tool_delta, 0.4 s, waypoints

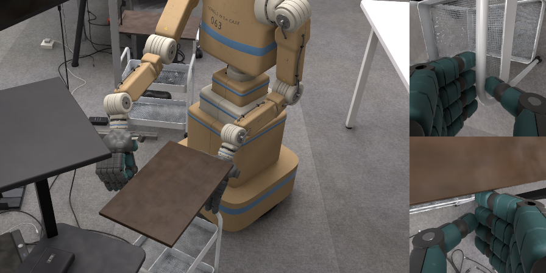R -225 1152 1218, 8 76 -65, -62 -47 -63, 0, tips 0 -13 180, 43 6 183, 14 6 183, -14 6 183, -43 6 183. L 72 1309 1299, -33 75 -57, 37 66 66, 9, tips 0 23 180, 43 -12 184, 14 -12 184, -14 -12 184, -43 -12 184. Camera 1737, 3 61 79, 100 -5 0

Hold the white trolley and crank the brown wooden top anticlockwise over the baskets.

R499500497500499499501t500501499i500500500m500500500r500500500l500500500 L500500500499500500491t500488496i500506498m500506498r500506498l500506498
